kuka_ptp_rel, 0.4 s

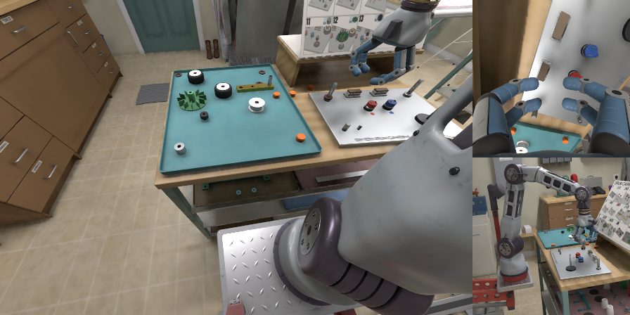R joints 34 9 105 0 66 126, 699 -262 81, 0 0 -100, -94 -33 0, 33, tips 19 -24 131, 18 25 131, -18 24 131, -18 -25 131. Torso joints 156. Base. Camera 318 179 317, 57 -9 -81, -16 -99 0

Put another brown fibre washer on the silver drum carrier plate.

PTP_REL {A1 -11.29, A2 -4.60, A3 6.27, A4 0.03, A5 -1.79, A6 5.89}
GRIP(32.8)
